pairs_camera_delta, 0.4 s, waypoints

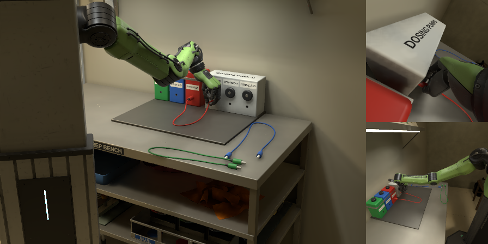R 111 -85 1940, -4 87 50, 86 28 -43, 7, tips 14 36 124, 23 60 125, 5 56 125, -10 40 61. Base. Camera 654, 0 -94 -35

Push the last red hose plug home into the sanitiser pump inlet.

position x=-2 y=-7 z=+8 rotation rx=+1.2 ry=-0.6 rz=+1.4 grip=-7 thumb thumb_x=+3 thumb_y=+15 thumb_z=-4 index index_x=-1 index_y=-9 index_z=-2 middle middle_x=+1 middle_y=-6 middle_z=-2 ring ring_x=+0 ring_y=+1 ring_z=+0 | base forward=+0 left=+0 turn_left=-0.1
